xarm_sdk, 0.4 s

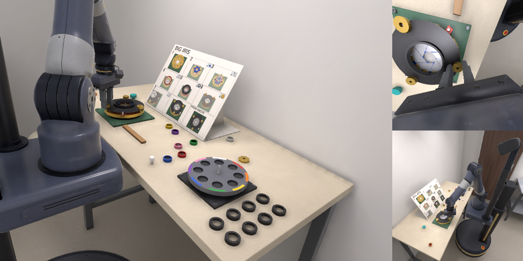R 285 323 60, 0 -1 -100, -88 -48 0, 23. Base. Camera -109 -676 468, 59 68 -43, 78 -61 9
arm.set_servo_cartesian([284.6, 322.6, 59.8, 179.9, -0.4, -61.5])
arm.set_gripper_position(181)
base.move(0.0, 0.0, 0.0)

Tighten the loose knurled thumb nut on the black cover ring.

arm.set_servo_cartesian([284.5, 322.1, 59.4, 180.6, -0.5, -98.2])
arm.set_gripper_position(297)
base.move(0.0, 0.2, 0.0)
